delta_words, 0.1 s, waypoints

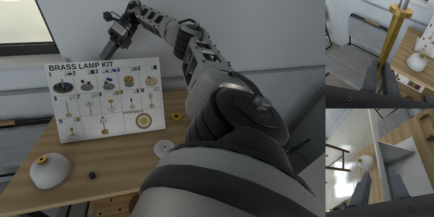R -221 168 535, -59 65 -48, -16 49 86, 34. L -441 224 -93, -45 42 79, 87 0 50, 11. Base. Head -65 38. Camera 1243, 0 61 79, 100 0 0

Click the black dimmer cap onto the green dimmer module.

R left 3 up 37 away 1 tipaway 0 open 6 L right 0 tipaway 0 close 11 B500500500 E502500
